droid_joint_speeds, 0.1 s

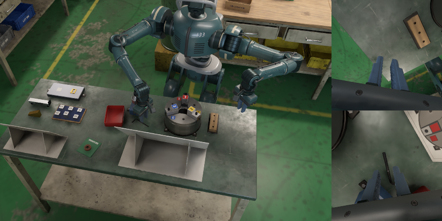R joints 93 19 -109 80 -84 73 -21, 515 -78 57, 0 0 -100, 98 -18 0, 26. L joints 122 85 -110 119 98 -99 2, 349 388 202, 0 1 -100, -52 -85 0, 16. Torso joints 386. Base. Camera 1416 486 1326, -59 -29 -75, -44 90 1

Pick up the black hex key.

[-0.24, -0.10, -0.08, -0.18, -0.12, -0.17, 0.03, 0.76, 0.00, 0.00, 0.00, 0.00, 0.00, 0.00, 0.00, 0.85, 0.000, 0.000, 0.000, 0.00]
